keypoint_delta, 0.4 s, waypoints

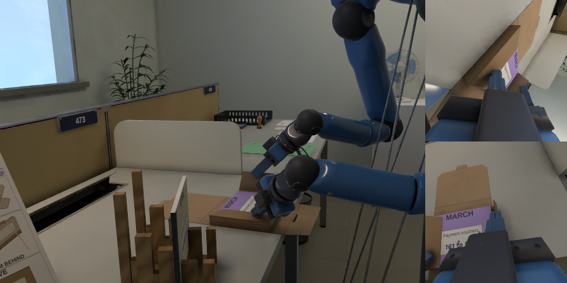R 121 342 1183, -64 71 29, 39 -1 92, 1. L 101 383 973, -35 63 69, -29 -77 56, 0. Base. Camera 1176, -1 20 98, 100 4 0

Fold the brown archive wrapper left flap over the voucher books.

R492497482501500503497500495 L500501500500500500500500500 B500500500
